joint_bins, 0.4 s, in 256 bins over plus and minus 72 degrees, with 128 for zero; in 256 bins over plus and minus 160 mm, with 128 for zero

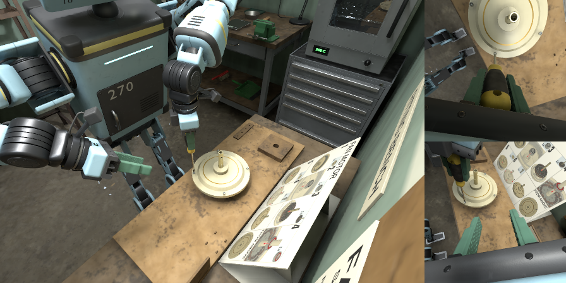R joints 137 71 -119 122 -61 38 -52, 447 -202 289, 34 70 -63, 93 -15 34, 46. L joints 140 2 -121 95 -54 62 130, 413 -25 218, 0 0 -100, 82 -57 0, 32. Torso joints 485. Base. Camera 807 -335 694, -50 51 -69, 73 69 -2

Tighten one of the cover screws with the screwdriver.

128 128 128 128 128 128 128 108 128 128 128 128 128 128 131 1 128 128 128 128
